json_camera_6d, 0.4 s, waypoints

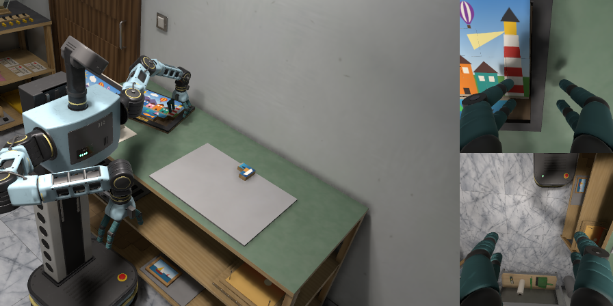R -332 235 1304, -15 79 59, 57 -43 71, 112, tips 19 -66 131, 19 66 131, -19 66 131, -19 -66 131. L -274 -224 2307, -15 79 60, 91 34 -22, 68, tips 18 42 131, 19 -42 131, -19 -42 131, -19 42 131. Base. Camera 1301, 15 -79 -59
{"right": {"position": [-0.332, 0.235, 1.304], "rotation": [-0.811, -0.441, 0.385, 0.566, -0.425, 0.706], "gripper": 0.112, "thumb": [0.019, -0.066, 0.131], "index": [0.019, 0.066, 0.131], "middle": [-0.019, 0.066, 0.131], "ring": [-0.019, -0.066, 0.131]}, "left": {"position": [-0.274, -0.224, 2.307], "rotation": [0.379, -0.516, 0.768, 0.914, 0.339, -0.223], "gripper": 0.068, "thumb": [0.018, 0.042, 0.131], "index": [0.019, -0.042, 0.131], "middle": [-0.019, -0.042, 0.131], "ring": [-0.019, 0.042, 0.131]}, "base": [0.000, 0.000, 0.000]}

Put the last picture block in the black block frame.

{"right": {"position": [-0.332, 0.235, 1.304], "rotation": [-0.811, -0.441, 0.385, 0.566, -0.425, 0.706], "gripper": 0.112, "thumb": [0.019, -0.066, 0.131], "index": [0.019, 0.066, 0.131], "middle": [-0.019, 0.066, 0.131], "ring": [-0.019, -0.066, 0.131]}, "left": {"position": [-0.162, -0.142, 2.215], "rotation": [0.230, -0.556, 0.799, 0.961, 0.257, -0.097], "gripper": 0.069, "thumb": [0.018, 0.042, 0.131], "index": [0.019, -0.043, 0.131], "middle": [-0.019, -0.042, 0.131], "ring": [-0.019, 0.043, 0.131]}, "base": [0.000, 0.000, 0.000]}
